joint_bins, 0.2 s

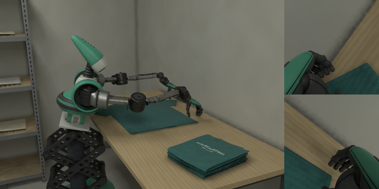R joints 93 14 -66 44 -124 59 -163, 778 -103 53, 4 1 -100, 98 21 4, 46, tips 15 16 124, 21 78 126, 4 78 125, -12 78 122, -28 80 109. L joints 96 31 -69 29 86 -54 -21, 778 356 48, 6 -2 -100, -97 23 -6, 47, tips 15 -16 124, 21 -78 125, 4 -78 125, -12 -78 122, -27 -81 109. Torso joints 153. Base. Camera 92 -1896 707, 18 95 -26, 98 -19 -2

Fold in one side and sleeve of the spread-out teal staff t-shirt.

128 128 128 128 128 128 128 123 128 128 128 128 128 128 128 128 128 128 128 128 128 128 128 128 128 128 129 128 128 128 125 128 128 128 128 128 128 128 128 128 128 128 128 128 128 128 128 128 128 128
